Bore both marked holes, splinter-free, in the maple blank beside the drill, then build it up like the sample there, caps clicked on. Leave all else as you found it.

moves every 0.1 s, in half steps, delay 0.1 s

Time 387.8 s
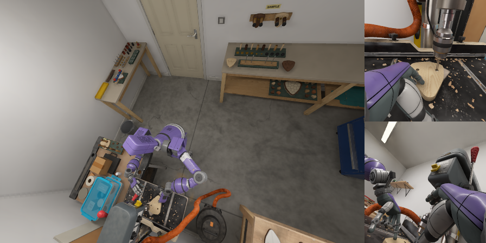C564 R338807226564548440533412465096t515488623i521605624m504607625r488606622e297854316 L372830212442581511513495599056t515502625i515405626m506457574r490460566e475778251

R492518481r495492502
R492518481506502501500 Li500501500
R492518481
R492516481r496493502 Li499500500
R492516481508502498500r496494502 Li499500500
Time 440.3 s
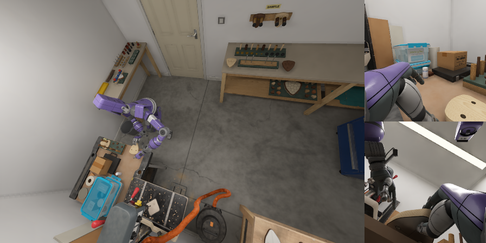C564 R262878349483497401501400503013t514528625i521556625m504556624r488556621e233867449 L280862313435575510554537576056t515502625i515405625m506457575r490460566e384809363

R500526500i500480491
R500518500t501518495i501490496m500495498r500499500
R500508500502500500500t501500500i501500500m499500500r500499500
Rt501499500i501502500m499500500r500500499
Rt501499500i501502500m500501500r500501499
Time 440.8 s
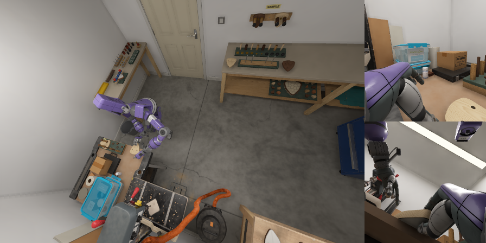C564 R262883350483498401501400502015t513527625i519557625m503557625r488557622e235867447 L280862313435575510554537576056t515502625i515405625m506457575r490460566e384809363

Rt501499499i501502500m500501499r500502499
Rt501498499i501503500m500502499r500502500
R500502500t501494500i501510500m501510500r500511500
Rt501490500i501517500m500517500r500513500
Rt500493500i501513500m501516500r500515500
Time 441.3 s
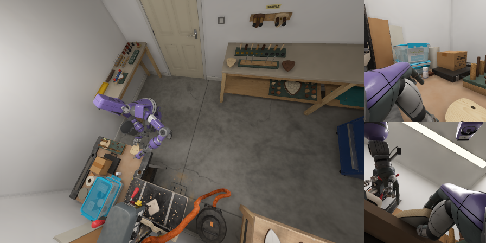C564 R262883349483498401501400502023t515524624i520562625m503562624r488562621e235867447 L280862313435575510554537576056t515502625i515405625m506457575r490460566e384809363

Rt500497500m500508500r500509501
Rm501501501r500504501
Rm500499501
R503500516t500497500i500504500m500503500r500503500
R507500541m500504500
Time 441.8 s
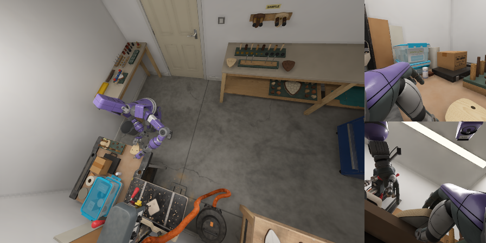C564 R262883349483498401501400502042t515518624i521575625m504576625r487576622e235867447 L280862313435575510554537576056t515502625i515405625m506457575r490460566e384809363

R510500565502500500500m500503500r500503500e490494549
R511500571e489492554
R510500555502500500500e494494540
R506500525
hold
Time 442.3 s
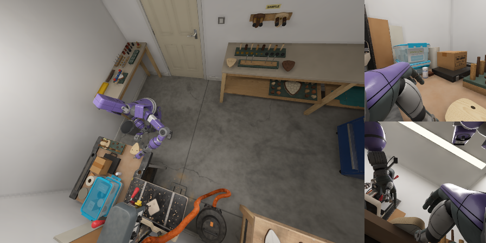C564 R264884363483500401500400500049t515515624i521579625m504579625r487579622e233866458 L280862313435575510554537576056t515502625i515405625m506457575r490460566e384809363

R500500500
hold
Rt500499501i500502501m500499500
Rt500493501i499508502m500491497r500494498
Rt500484501i497517501m501474481r501477488
